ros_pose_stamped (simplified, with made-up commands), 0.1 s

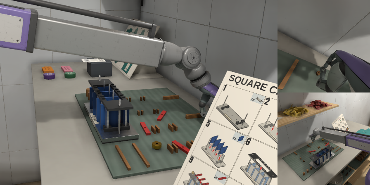R 935 -126 842, 0 0 -100, 92 -40 0, 1, tips 18 32 104, 18 63 105, 7 32 73, -8 29 66, -17 30 58. Base. Camera 288 -841 1229, 43 84 -32, 90 -44 4
pose: {position: {x: 0.9347, y: -0.1264, z: 0.8416}, orientation: {x: 0.835, y: 0.550, z: -0.001, w: 0.000}}
gripper: {position: 0.0011}
thumb: {thumb_x: 0.0182, thumb_y: 0.0315, thumb_z: 0.1041}
index: {index_x: 0.0181, index_y: 0.0628, index_z: 0.1053}
middle: {middle_x: 0.0068, middle_y: 0.0323, middle_z: 0.0730}
ring: {ring_x: -0.0079, ring_y: 0.0289, ring_z: 0.0661}
little: {little_x: -0.0172, little_y: 0.0304, little_z: 0.0584}
base: {forward: 0.0000, left: 0.0000, turn_left: 0.000}

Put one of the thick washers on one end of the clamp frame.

pose: {position: {x: 0.9131, y: -0.1240, z: 0.8497}, orientation: {x: 0.850, y: 0.526, z: -0.001, w: 0.000}}
gripper: {position: 0.0000}
thumb: {thumb_x: 0.0175, thumb_y: 0.0330, thumb_z: 0.1026}
index: {index_x: 0.0195, index_y: 0.0575, index_z: 0.1028}
middle: {middle_x: 0.0067, middle_y: 0.0323, middle_z: 0.0728}
ring: {ring_x: -0.0080, ring_y: 0.0290, ring_z: 0.0645}
little: {little_x: -0.0166, little_y: 0.0305, little_z: 0.0591}
base: {forward: 0.0000, left: 0.0001, turn_left: 0.000}
